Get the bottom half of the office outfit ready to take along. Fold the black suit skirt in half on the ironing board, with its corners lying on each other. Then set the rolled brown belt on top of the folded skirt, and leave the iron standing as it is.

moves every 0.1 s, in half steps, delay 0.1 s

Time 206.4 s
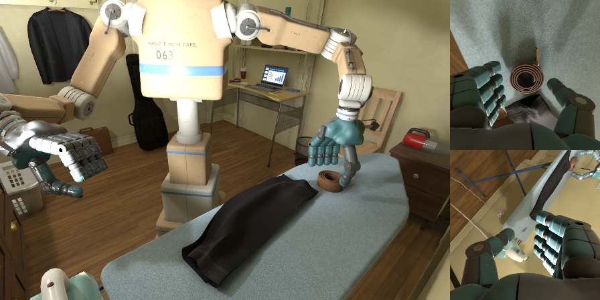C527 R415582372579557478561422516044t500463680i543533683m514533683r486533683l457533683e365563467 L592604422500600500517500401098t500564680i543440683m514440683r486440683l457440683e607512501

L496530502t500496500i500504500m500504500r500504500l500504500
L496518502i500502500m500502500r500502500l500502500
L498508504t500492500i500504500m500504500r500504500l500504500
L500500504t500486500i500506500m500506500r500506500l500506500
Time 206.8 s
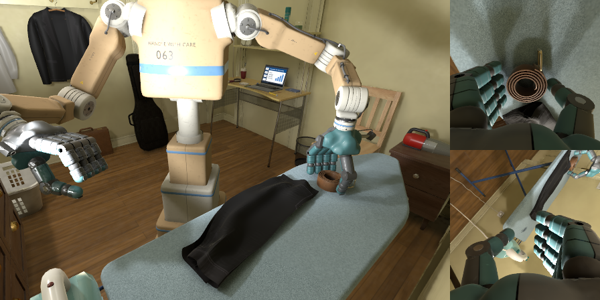C527 R415582372579557478561422516044t500463680i543533683m514533683r486533683l457533683e365563467 L591610422500600500517500402093t500561680i543442683m514442683r486442683l457442683e603524502

Lt500488500
Lt500502500i500499500m500499500r500499500l500499500
Lt500503500i500504500m500499500r500501500l500504500
Li500505500l500505500
L498496502i500505500r500501500l500505500
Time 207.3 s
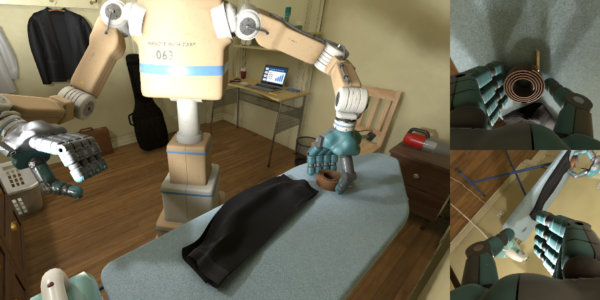C527 R415582372579557478561422516044t500463680i543533683m514533683r486533683l457533683e365563467 L592611422500600500517500402085t500556681i543445683m514445683r486445683l457445683e603525502

Li500505500m500499500r500499500l500505500
L498496502i500505500l500505500
hold
hold
Li500505500l500505500
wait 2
Lt500496500i500502500m500502500r500502500l500502500
Lt500491500i500504500m500504500r500504500l500504500
Lt500486499i500506500m500506500r500506500l500506500
hold
L498492502t500486498i500506499m500506499r500506499l500506499
L498486502m500507499r500507499
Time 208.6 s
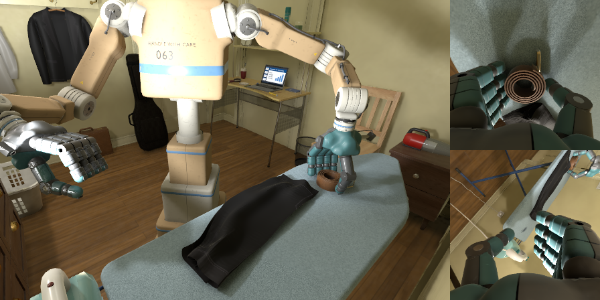C527 R415582372579557478561422516044t500463680i543533683m514533683r486533683l457533683e365563467 L592611422500600500517500402080t500555680i543449684m514449684r486449684l457449684e603525502

L498470502
L496452502t500487499
L492434501
L487422495
